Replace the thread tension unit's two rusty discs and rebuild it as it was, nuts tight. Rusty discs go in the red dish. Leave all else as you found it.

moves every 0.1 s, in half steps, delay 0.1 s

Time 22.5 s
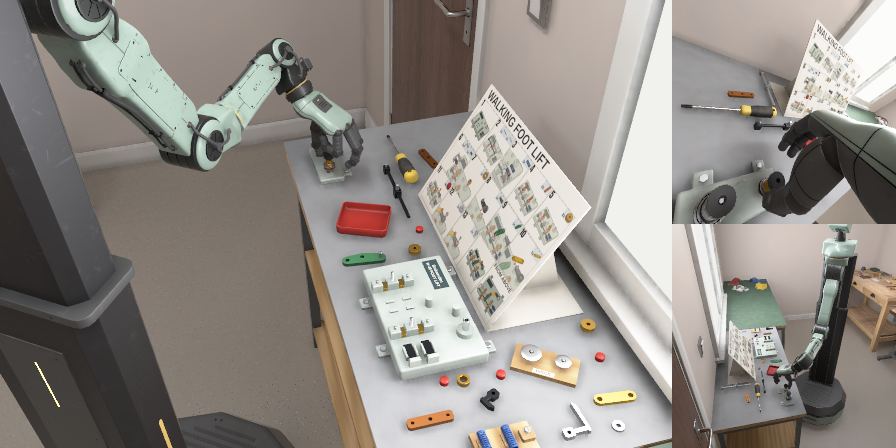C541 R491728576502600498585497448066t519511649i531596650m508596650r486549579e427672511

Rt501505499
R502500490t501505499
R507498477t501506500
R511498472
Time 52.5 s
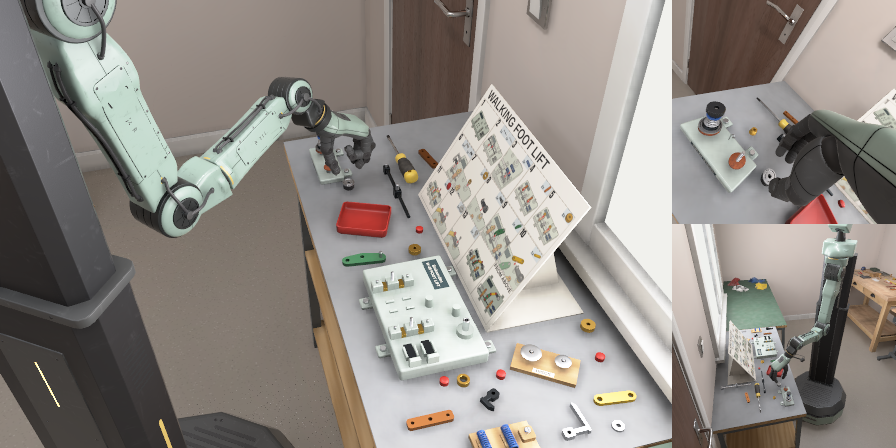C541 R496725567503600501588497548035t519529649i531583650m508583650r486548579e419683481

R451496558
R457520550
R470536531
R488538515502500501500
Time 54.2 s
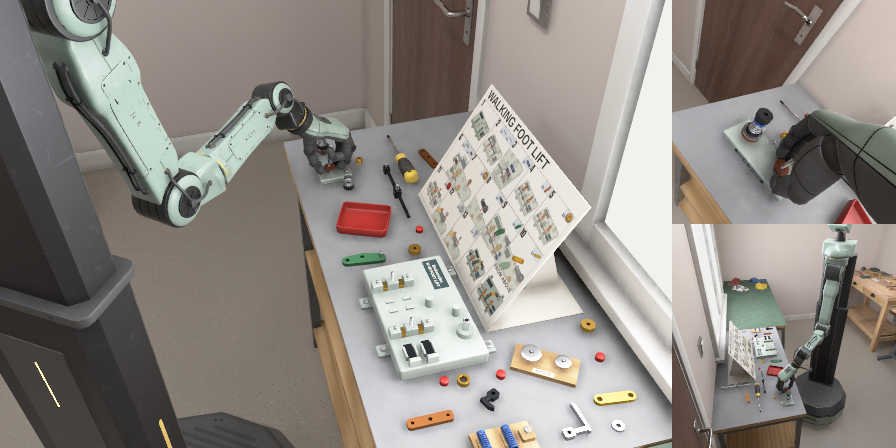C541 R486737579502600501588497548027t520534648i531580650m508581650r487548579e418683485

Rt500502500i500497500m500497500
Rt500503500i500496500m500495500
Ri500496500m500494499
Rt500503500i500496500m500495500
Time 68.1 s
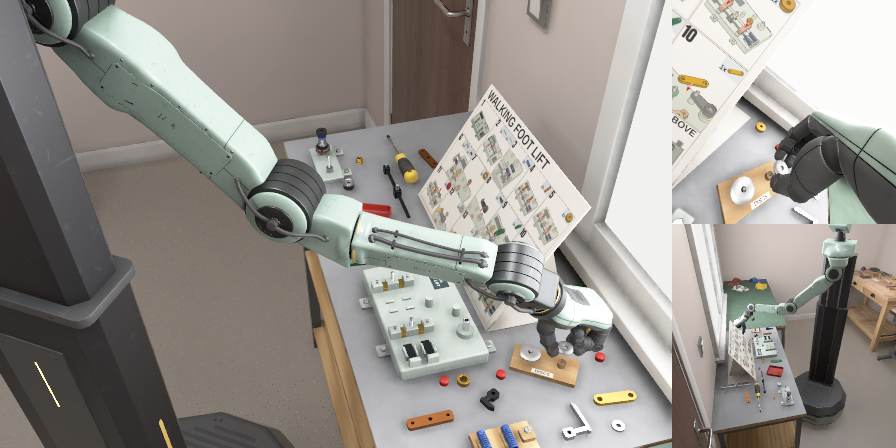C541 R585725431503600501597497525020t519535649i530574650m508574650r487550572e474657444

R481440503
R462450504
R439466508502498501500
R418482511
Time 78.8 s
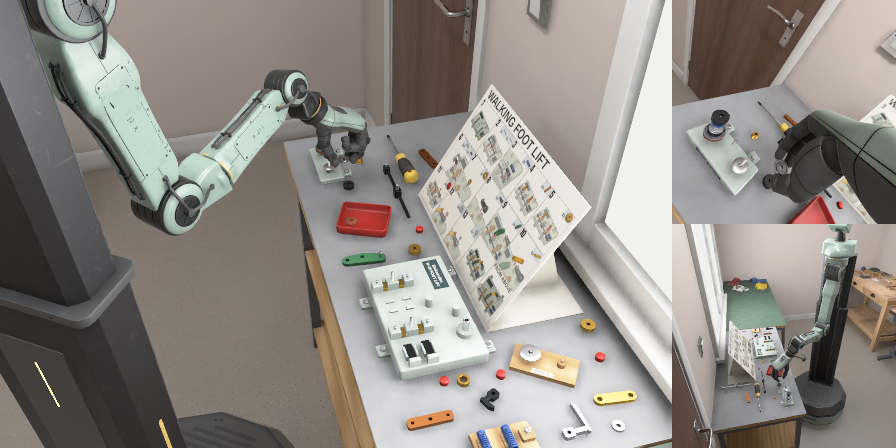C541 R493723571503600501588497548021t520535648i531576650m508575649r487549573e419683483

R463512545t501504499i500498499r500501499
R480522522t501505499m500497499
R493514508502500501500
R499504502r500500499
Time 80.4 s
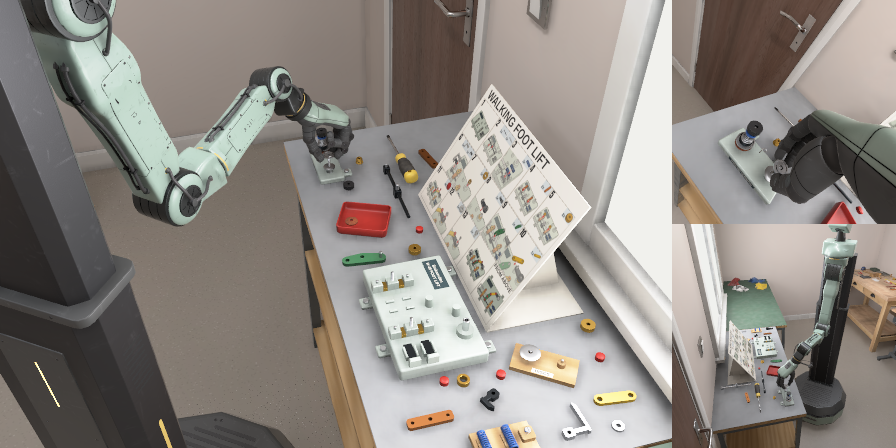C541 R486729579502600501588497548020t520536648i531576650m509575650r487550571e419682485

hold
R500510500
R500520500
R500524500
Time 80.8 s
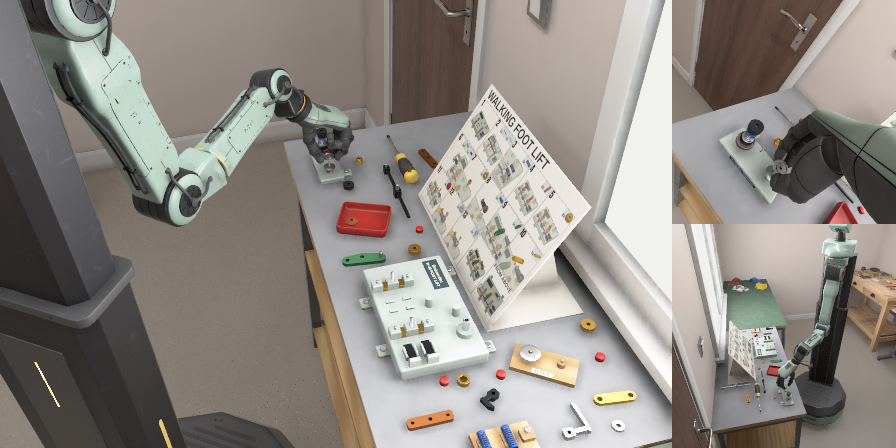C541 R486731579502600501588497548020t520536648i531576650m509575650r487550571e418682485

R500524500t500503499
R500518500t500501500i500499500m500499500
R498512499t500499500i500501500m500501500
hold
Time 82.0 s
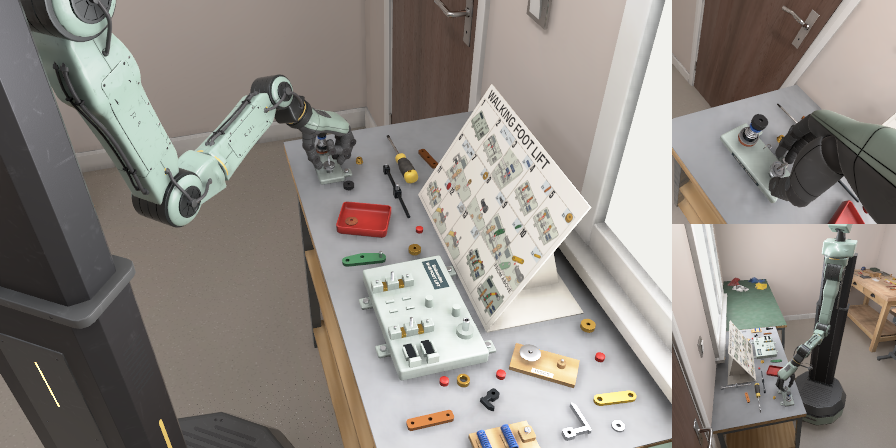C541 R486730579502600501588497548033t520530648i531582650m509583650r487549576e418682485

R517448511t500503500i500498500m500497499r500499504
R542464530t500505500i500496500m500494499
R562486544m500495500
R573502550t500499500i500501500m499500500
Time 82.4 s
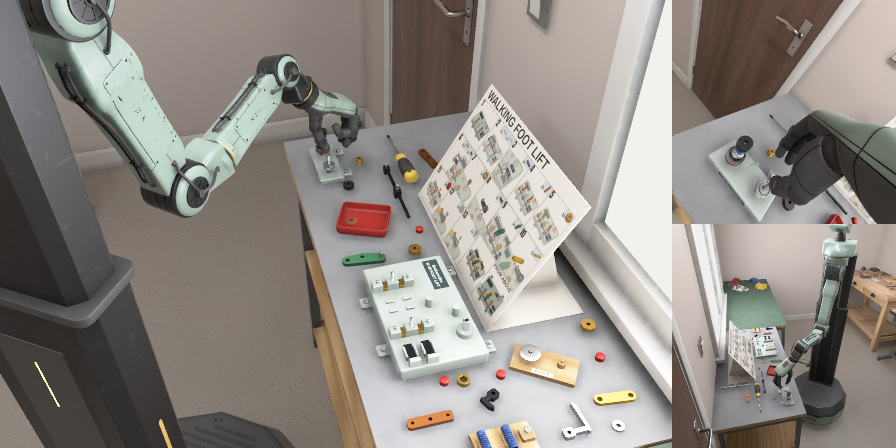C541 R494723585502600501588497548025t520534648i531579650m509578649r487548580e424680493

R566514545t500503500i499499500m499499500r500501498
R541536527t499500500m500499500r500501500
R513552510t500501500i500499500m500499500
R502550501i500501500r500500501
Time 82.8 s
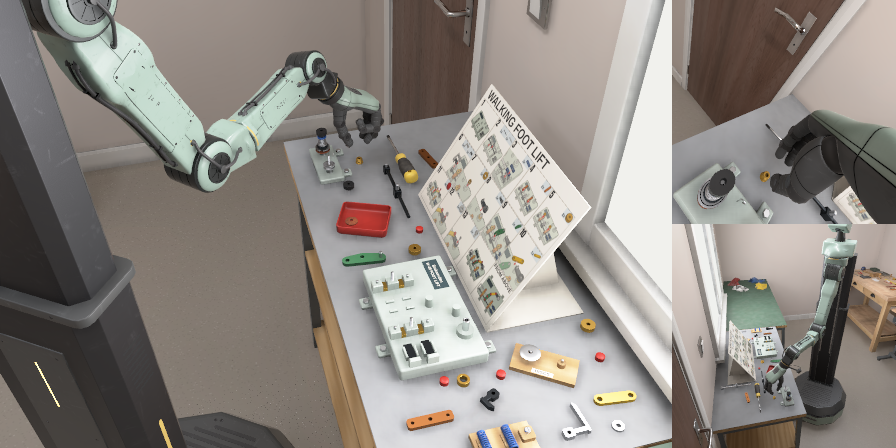C541 R504730591502600501588498548024t520535648i530578650m508577650r487549579e431676501

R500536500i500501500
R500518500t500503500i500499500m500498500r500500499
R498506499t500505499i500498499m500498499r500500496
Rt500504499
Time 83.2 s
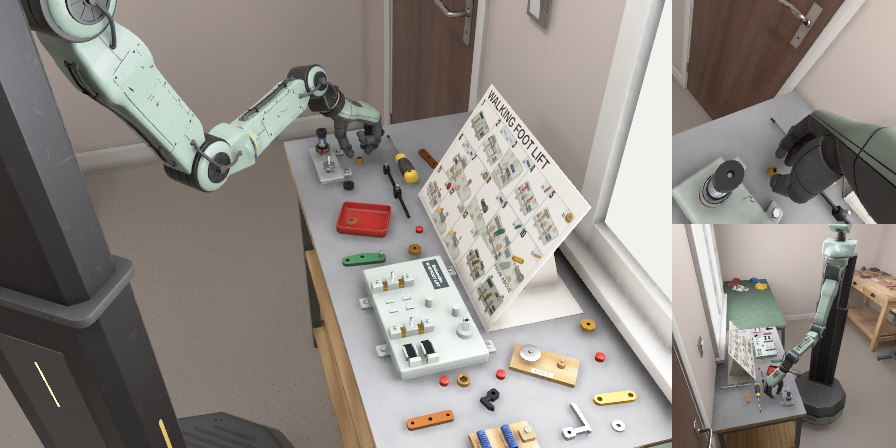C541 R504735591502600501588497548021t520537648i531578649m508576649r487549578e431676500

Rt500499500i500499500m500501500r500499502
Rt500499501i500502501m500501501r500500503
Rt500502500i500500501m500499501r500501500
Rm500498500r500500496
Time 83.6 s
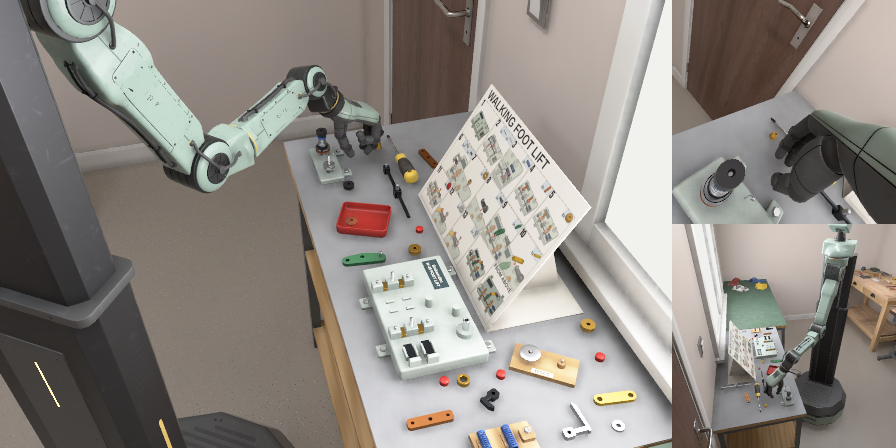C541 R504735591502600501588497548020t520538648i531578650m508576650r487549579e430676500

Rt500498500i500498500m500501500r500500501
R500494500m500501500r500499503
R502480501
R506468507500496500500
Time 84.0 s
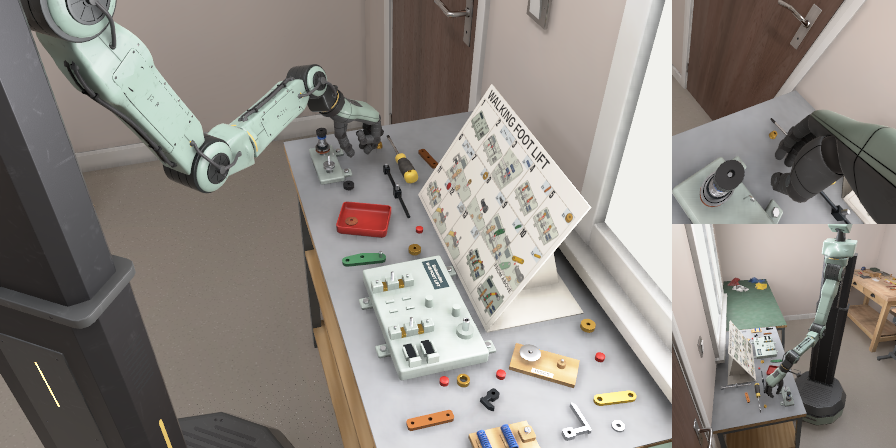C541 R504733591502600501588497548021t520536648i531576650m508576650r487548580e430676500

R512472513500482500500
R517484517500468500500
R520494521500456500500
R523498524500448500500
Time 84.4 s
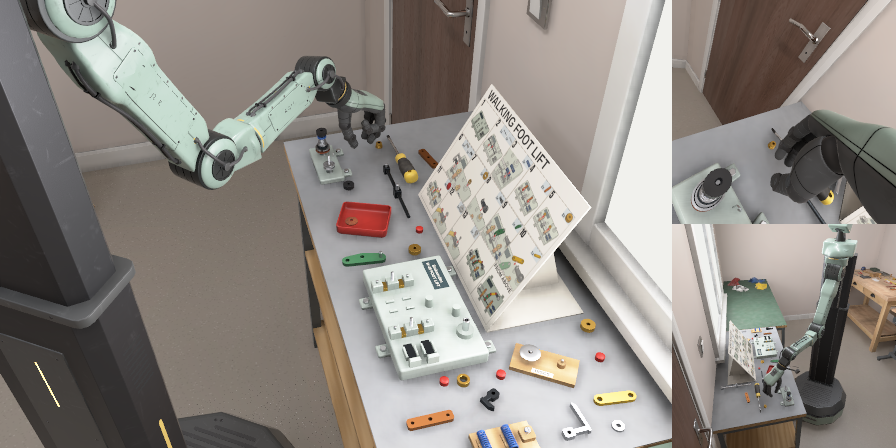C541 R507729595502600502575497566021t520536648i531576650m508576650r487548580e435674502

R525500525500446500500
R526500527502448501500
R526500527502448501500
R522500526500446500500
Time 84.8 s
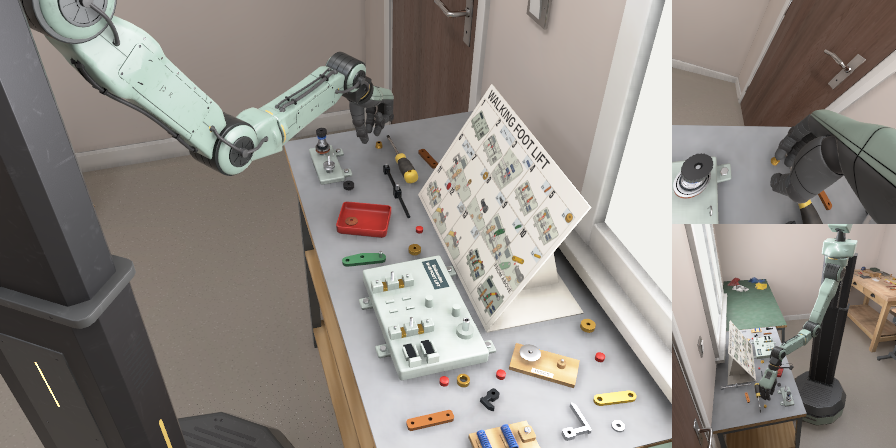C541 R512729601501600502543497590021t520536648i531576650m508576650r487548580e445668507

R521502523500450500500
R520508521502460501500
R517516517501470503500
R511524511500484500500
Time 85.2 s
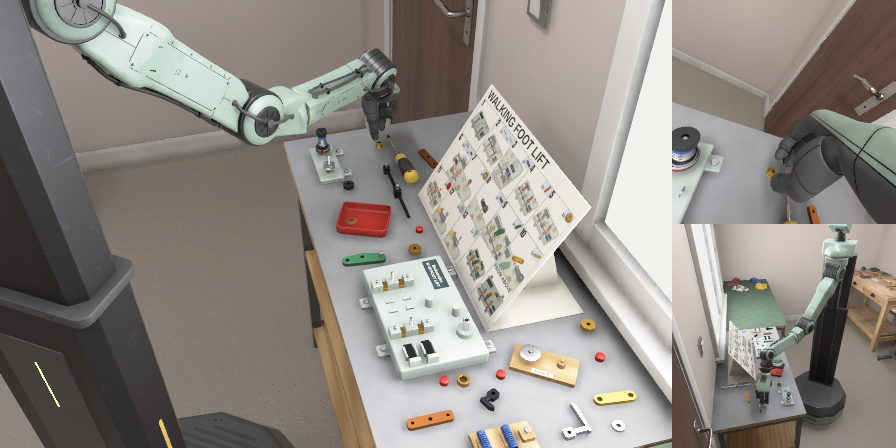C541 R516731606500600502513498599021t520536648i531576650m508576650r487548580e458656515

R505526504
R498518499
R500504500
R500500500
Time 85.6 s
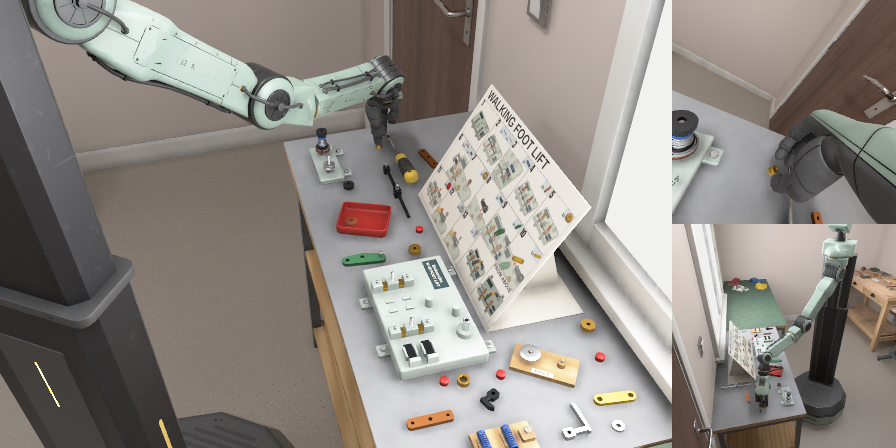C541 R517735606501600503511497599021t520536648i531576650m508576650r487548580e460654516

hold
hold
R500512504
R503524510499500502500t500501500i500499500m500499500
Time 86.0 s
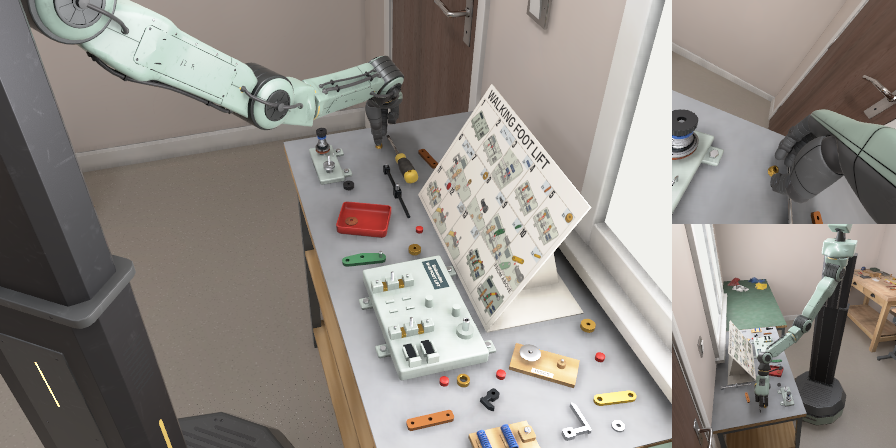C541 R517736607501600503511497599021t520536648i531576650m508576650r487548580e460653517

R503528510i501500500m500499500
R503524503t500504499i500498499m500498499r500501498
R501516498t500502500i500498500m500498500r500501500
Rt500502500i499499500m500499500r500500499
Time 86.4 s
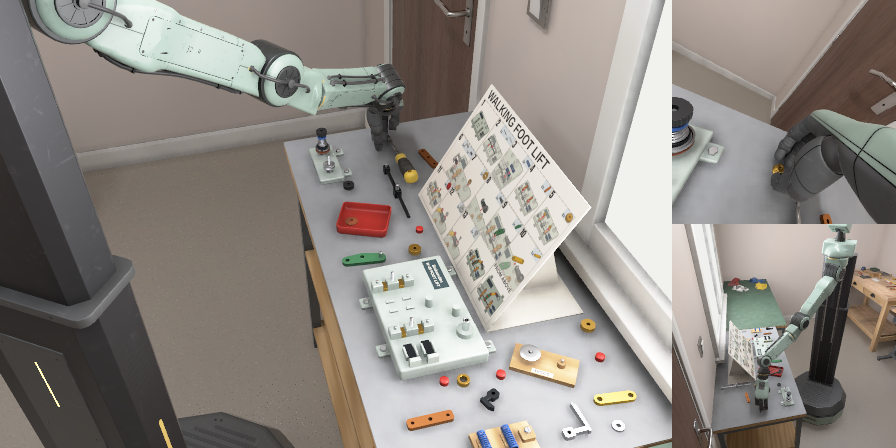C541 R518741608500600502511498599017t520539648i531575649m508575649r487549579e465645522

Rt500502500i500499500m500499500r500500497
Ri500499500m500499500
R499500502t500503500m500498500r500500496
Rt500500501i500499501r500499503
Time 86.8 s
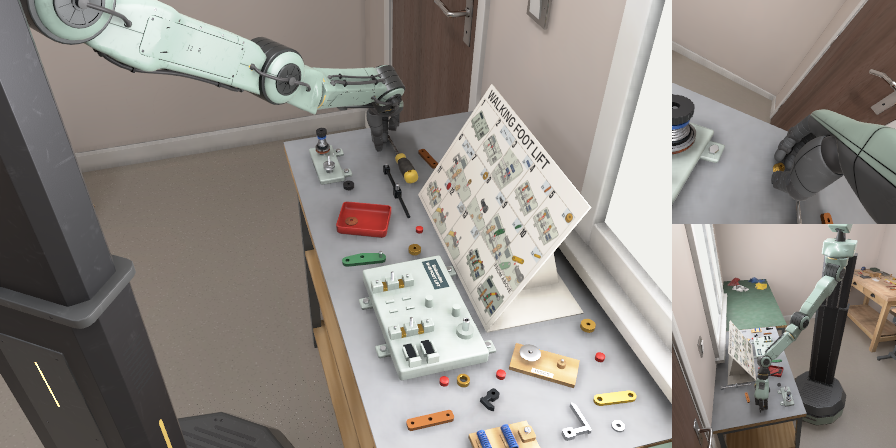C541 R518741608500600502511498599014t520541648i531574650m508573649r487549576e465645522

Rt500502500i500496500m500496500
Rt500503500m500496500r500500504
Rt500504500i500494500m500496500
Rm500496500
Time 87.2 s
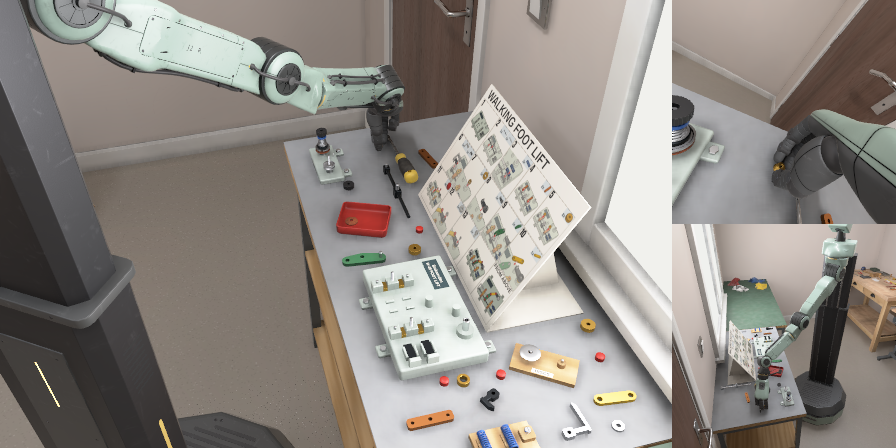C541 R517741608500600502511498599008t520543649i531570650m508569650r487548580e465645522

Rt500498500i500501500m500499500
Rt500503499i499499499r500500499
Rt500506498m500499499r500500496
Rt500505499
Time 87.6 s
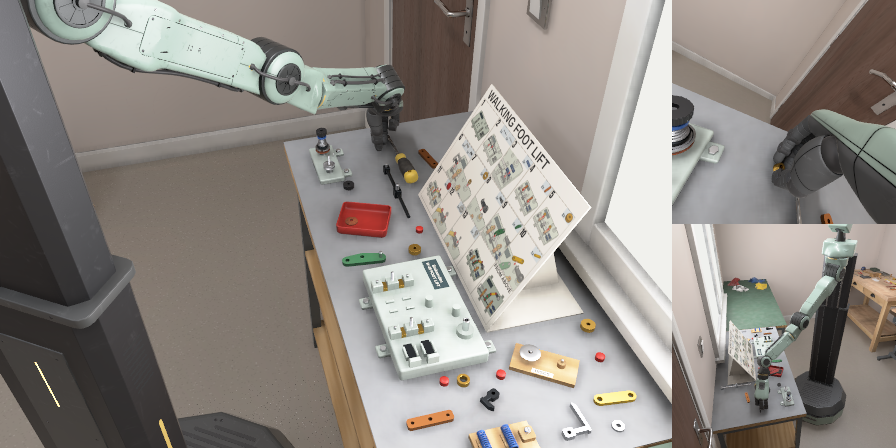C541 R517741608500600502511498599007t520543648i530570650m508568650r487548578e465645522

Rr500500496
Ri500498499r500501497
hold
hold
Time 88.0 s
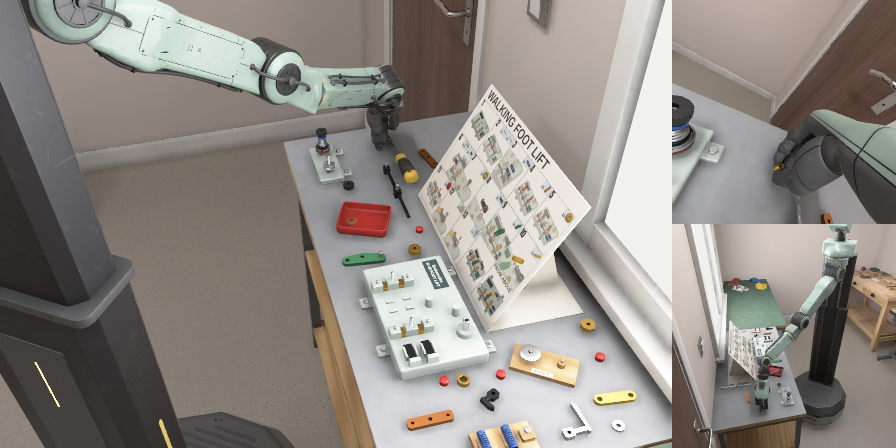C541 R517741608500600502511498599007t520543649i531569650m508569650r487549574e465645522

R500482500
R500464500
R499450497
R499440497r500500499
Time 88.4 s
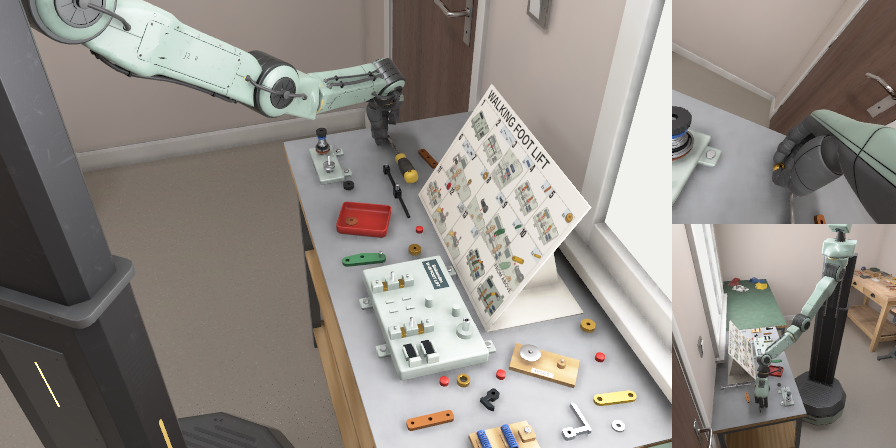C541 R518734608500600502511498599006t520543649i531569650m508569650r487549574e461652518

R493440495500502500500t501504499i500498500
R487446490500504500500m500498499r500500498
R478466480500514500500i499497499r500501499
R470486473499528502500t500505499r500501499
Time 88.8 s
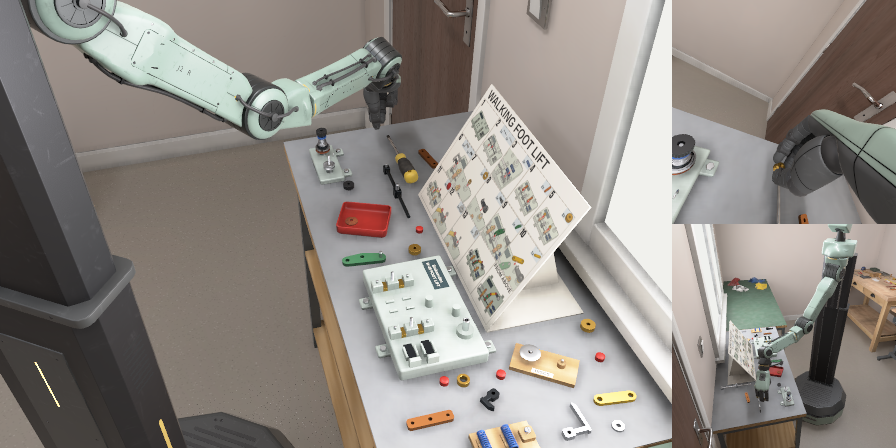C541 R515723605501600503516497599006t520544649i531569650m508568649r487550572e454660512

R465498469499536502500
R458500464500540500500
R449502456500544500500
R444502452498548499500
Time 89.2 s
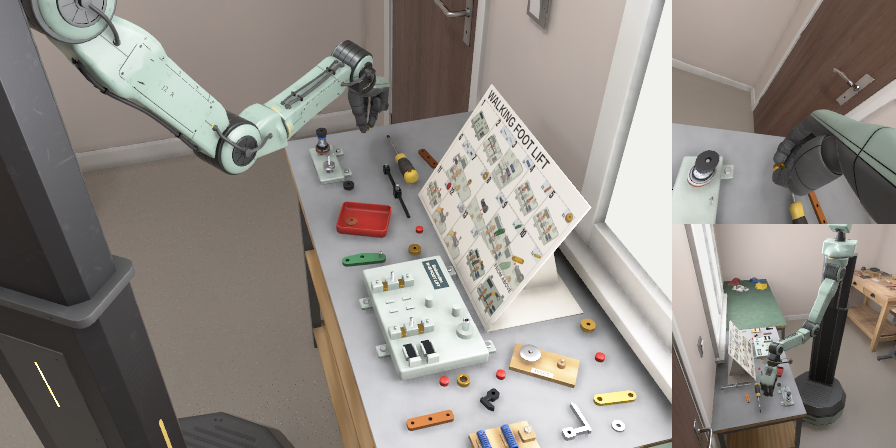C541 R506722597501600503545497589006t520544649i530569650m508568649r487550572e440672502

R441500449498550499500
R436500445499554502500
R438502445499554502500
R443502449497554501500
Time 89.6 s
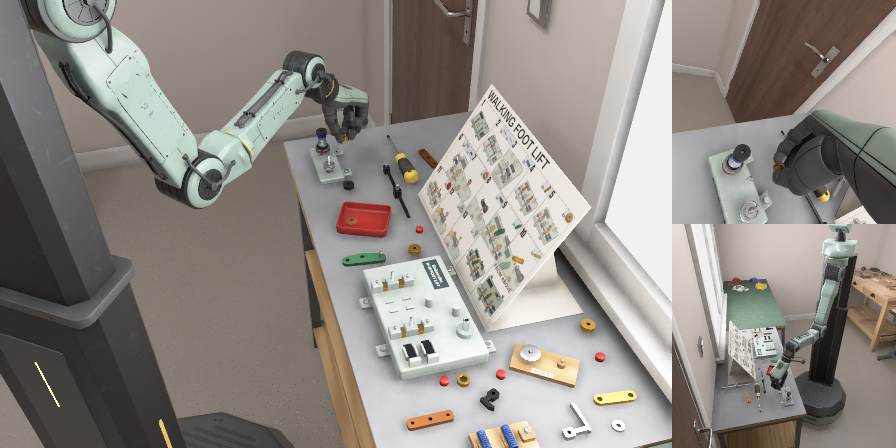C541 R493722585501600503576497565006t520544649i530569650m508568649r487550572e424680490

R455504461498542499500
R473512476498522499500
R487516490
hold
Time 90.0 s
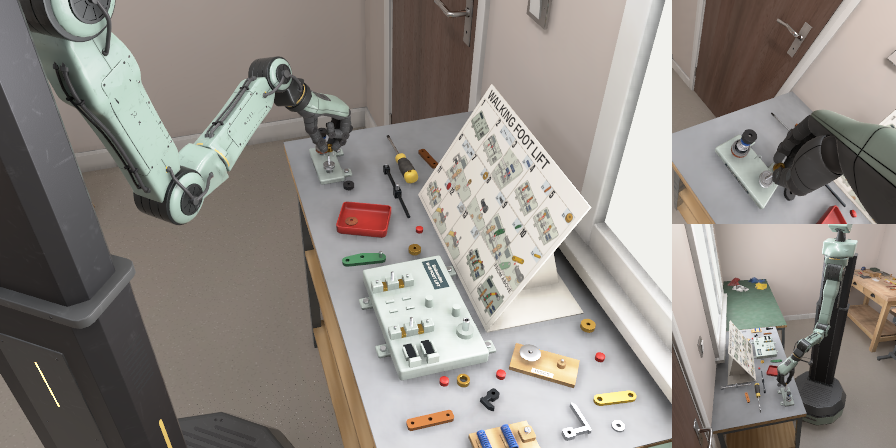C541 R486723579502600502588497548006t520544649i530569650m508568649r487550572e419682486

R500502500497500501500
R500500500
hold
hold
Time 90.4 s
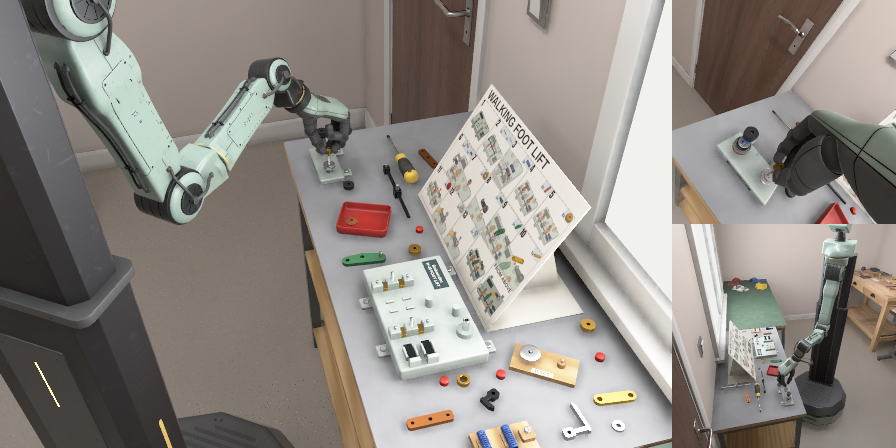C541 R486724579502600501588498548006t520544649i530569650m508568649r487550572e419682486

hold
R500504500
R500506500
R499508497
R499508497
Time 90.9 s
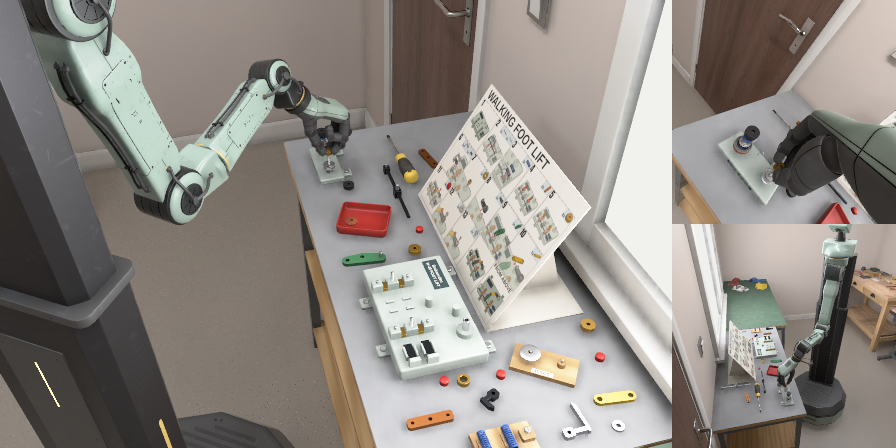C541 R486725579502600501588498548006t520544649i530569650m508568649r487550572e419682486

R500508500
R500506500
R500504500503500499500
hold
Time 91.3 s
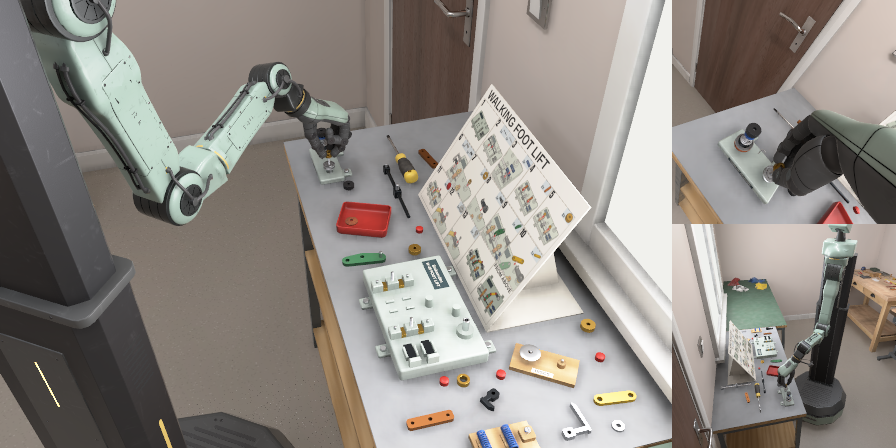C541 R486726579502600501588497548006t520544649i530569650m508568649r487550572e418682485

R500500500500500500500
Rt501504499i500498500
R500502500r500499501
R500512500
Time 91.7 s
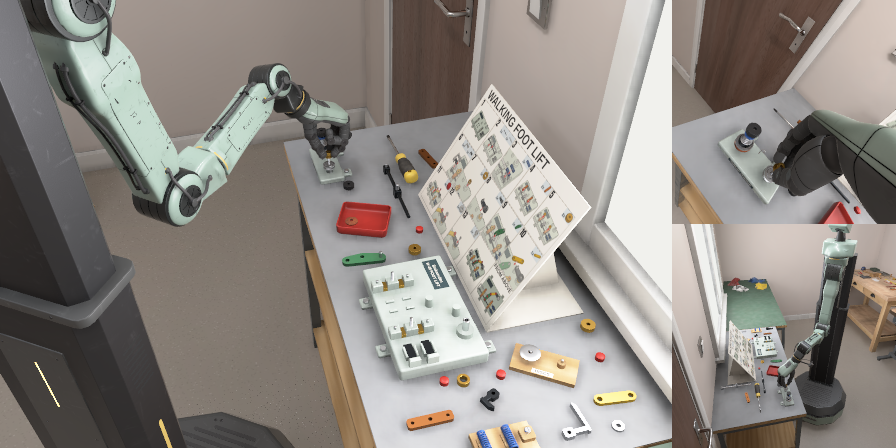C541 R486727579502600501588497548006t520544649i531570650m508568649r487550572e418682485

R500524500t501503499m500499500
R500526500t500501500i500499500r500501500
R500518500t500499500i500501500m500501500r500501499
R500510500
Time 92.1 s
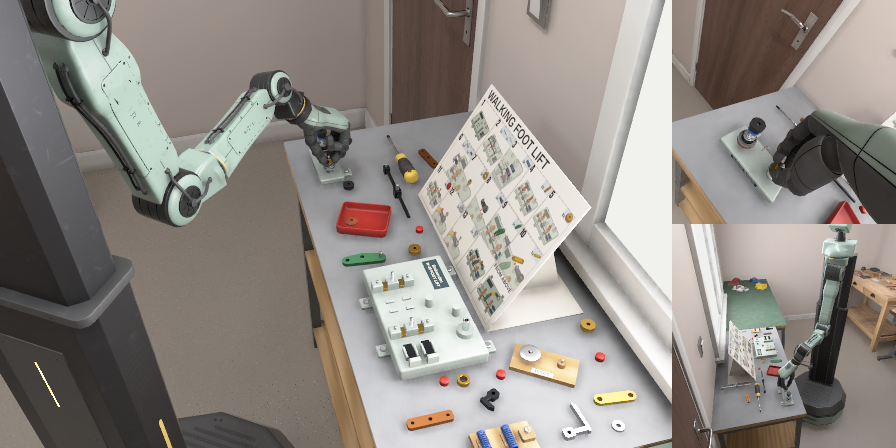C541 R486731579502600501588498548007t520543649i531570650m508569650r487550572e418682485

Rt500499500i500502500m500502500
Rt500499500
Rt500497500i500503500m500504500
Rt500493500i500506500m500506500r500499502
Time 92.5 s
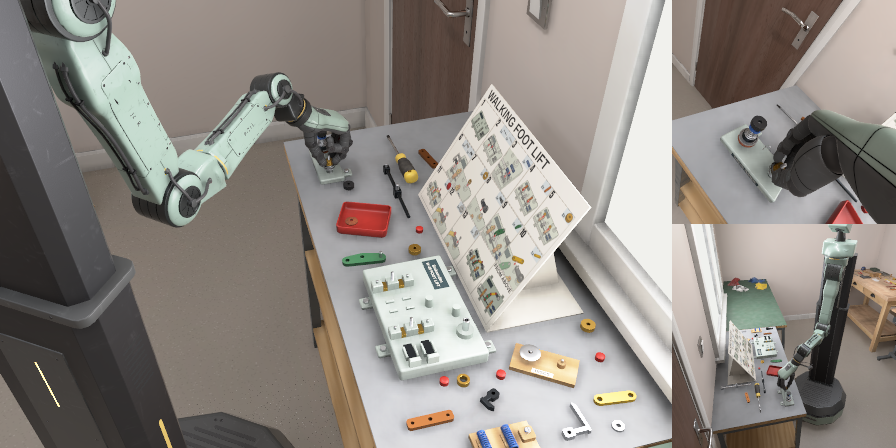C541 R486732579502600501588497548011t520541649i531572650m508571650r487550572e418682485

R500498500i500505500r500498505
R500486500t500496500r500499506
R501470498t500500499i500499500m500500501r500499505
R506460491500498500500t500498500i500502500m500503500r500500503
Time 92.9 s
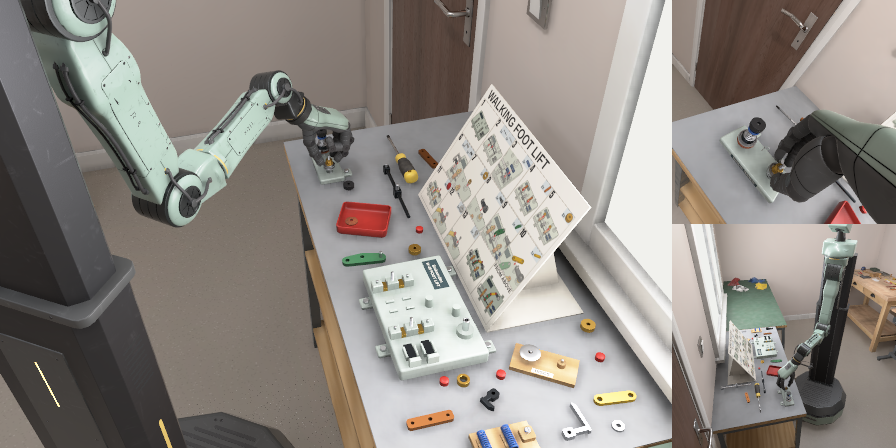C541 R486729579502600502588497548021t520536649i531577650m508576650r487549577e418682485

R514458482500494500500t500495500i500504500m500505500r500500502
R529474464500480500500
R544492449500470500500r500500501
R545510445500468500500
